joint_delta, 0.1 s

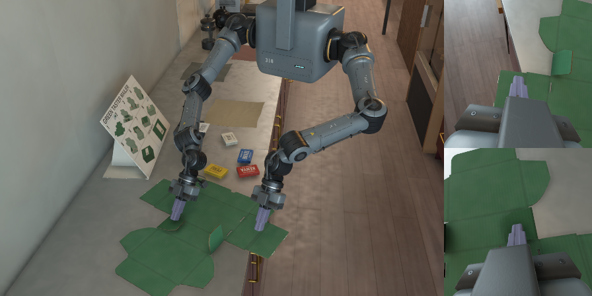R joints 61 7 -68 44 -33 -43 91, 751 -78 28, 61 -2 -79, -3 -100 0, 0. L joints 69 34 -76 73 -54 -32 110, 698 227 88, 54 -1 -84, -3 -100 0, 0. Torso joints 511. Base. Camera 1597 727 1063, -68 -48 -55, -55 83 -4

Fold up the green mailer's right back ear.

R511539532568440468526501 L486557499529492533492500 T498 B500500500
